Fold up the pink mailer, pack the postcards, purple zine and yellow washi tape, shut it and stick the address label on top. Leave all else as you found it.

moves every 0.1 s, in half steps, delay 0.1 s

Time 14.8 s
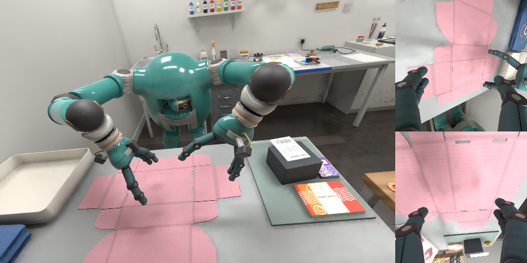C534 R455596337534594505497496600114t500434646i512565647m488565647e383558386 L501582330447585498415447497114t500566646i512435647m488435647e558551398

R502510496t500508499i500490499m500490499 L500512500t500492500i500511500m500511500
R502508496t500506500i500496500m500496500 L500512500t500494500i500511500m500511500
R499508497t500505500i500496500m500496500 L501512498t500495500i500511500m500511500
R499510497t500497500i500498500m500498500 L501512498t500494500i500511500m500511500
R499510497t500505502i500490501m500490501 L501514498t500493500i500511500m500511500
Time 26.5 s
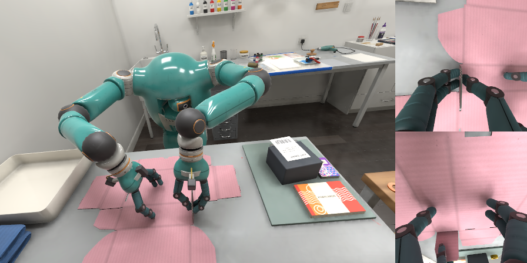C534 R456615334534594504497496600093t500444646i512554647m488554646e385568386 L486610321492596472400492500000t500507645i512492646m488492646e543553392

B469501500
B460501500
B462500501
B474500501
hold
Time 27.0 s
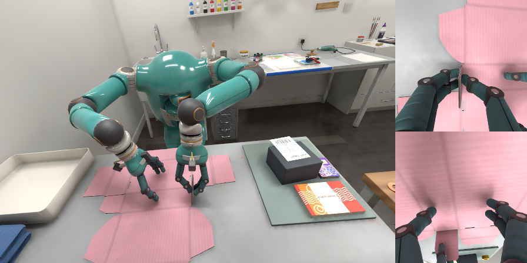C534 R456614351534594504497497600093t500445646i512555647m488554646e384568401 L486610338492596472400492500000t500507645i512491646m488493646e542554407

hold
hold
Li500512495
hold
hold
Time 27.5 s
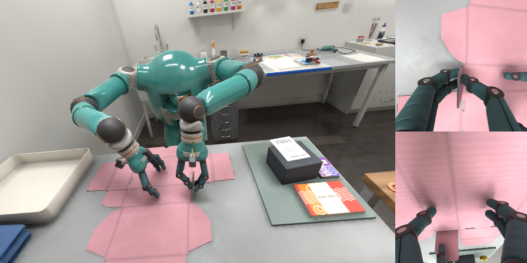C534 R456615352534594504497496600093t500445646i512555647m488554646e384568403 L486610339492596472400492500000t500506645i512491646m488493647e543554410

hold
R500510500
R500520500
R500526500
R499528502
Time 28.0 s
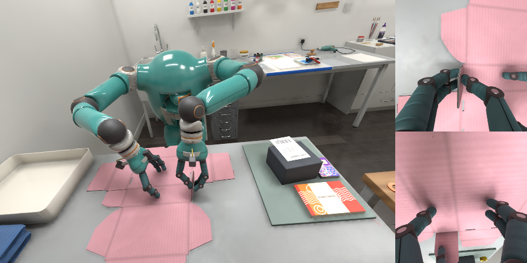C534 R456616352534594504497497600092t500445645i512555647m488554646e384569404 L486610339492596472400492500000t500506645i512491646m488492647e543554410

R499530502i500499500
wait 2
R499532502i500498501 L500500500t500493497i500506497m500506497
R499534502t500499501 Lt500501500i500501500m500501500
Ri500497502 L501498498t500502500i500498500m500498500
L500496500t500500499i500499500m500499500
L502486505t500500499i500498500m500498500
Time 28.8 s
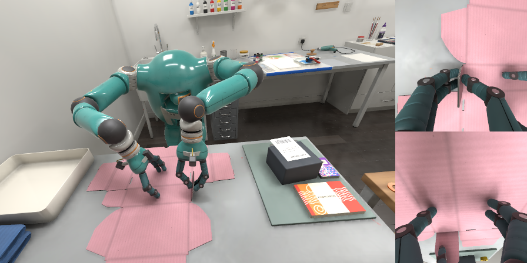C534 R456617352535594503497498600092t500445645i512556646m488554646e384569404 L486610340492596472400492500001t500509645i512490647m488491647e543553410

Rt500498500i500497502 L503472511i500500499m500500499
Ri500496502 L506452523t500510501i500492500m500492500
L509440539t500519501i500484500m500484500
Ri500496502 L513452561501494503500t500524501i500478500m500477500
L515478578500484504500t500518500i500483500
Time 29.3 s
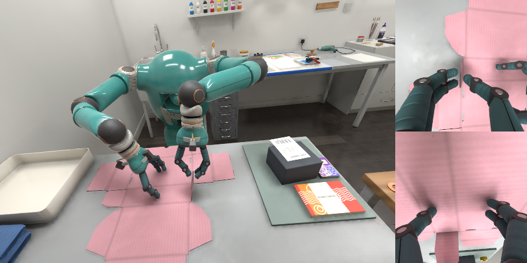C534 R456616352535594504497497600092t500445645i512555646m488554646e384569404 L488598347492596472400491499022t500520646i512480647m488481647e550547414

Ri500496502 L499500579500468509500
L479512570499452515500
L468518565499444520500t500502500
Ri500496502 L467520564499440520500
Rt500498501 L467520564499440520500e494492499
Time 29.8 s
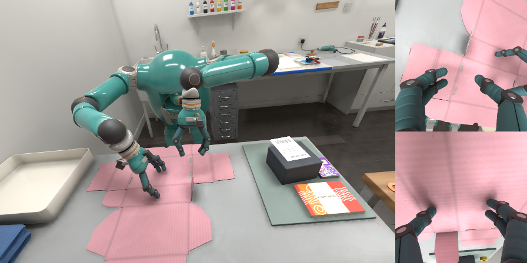C534 R456616352535594504497497600092t500445645i512555646m488554646e384569404 L485598366491594467408480467050t500534646i512467647m488467647e558545418

L467518564499440520500
L469518563499440520500
L467518562499440520500
L467518562499440520500
L467518562497440519500
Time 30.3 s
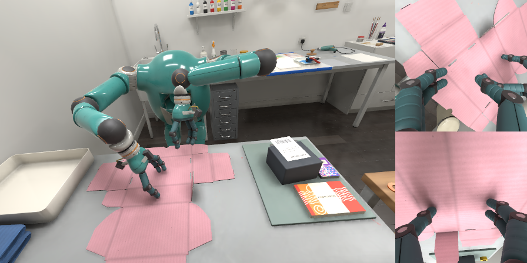C534 R456616352535594504497497600092t500445646i512554647m488554646e384569404 L476603385494592460444464425051t500535646i512466647m488467647e554544416

Rt500498500 L467520562497440519500
L468524558499444520500e443504479
L471534543499456515500
L476548528499468511500
L480566512501482507500
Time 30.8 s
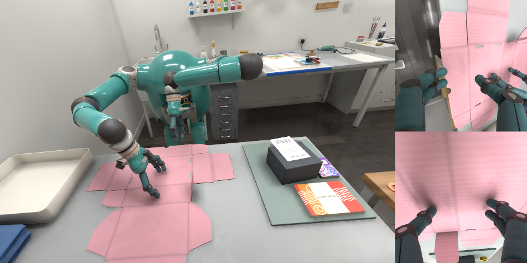C534 R456616352535594504497497600092t500445646i512554647m488554646e384569404 L468609401500590456494456410051t500535646i512466647m488467647e540546410

Ri500496501 L482570500501494503500
L489546494
hold
hold
L502502496
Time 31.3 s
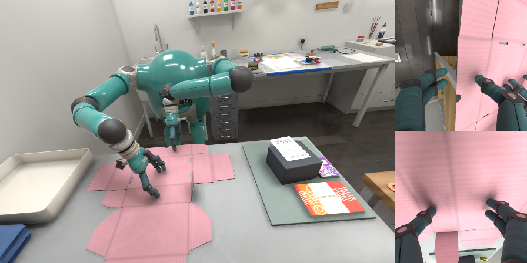C534 R456616352535594504497497600092t500445646i512554647m488554646e384569404 L464621403501590456502456410051t500535646i512466647m488467647e534555407

Rt500498499 L501502494
L500500487
L500498478
L501498473
Rt500499501 L501496473
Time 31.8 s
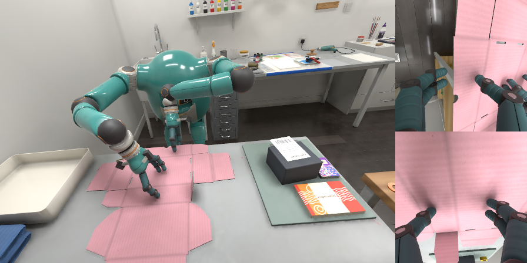C534 R456617352535594504497497600093t500444645i512554646m488554646e385569404 L464621400501590456502456410051t500535646i512466647m488467647e535555408

L499484481
L499470488498500499500t500499500
Ri500495502 L499458488494500499500t500496500i500503500m500503500e503464504
L500452482491500500500t500492498i500507499m500507499
L501450473488500501500t500485497i500513498m500513498
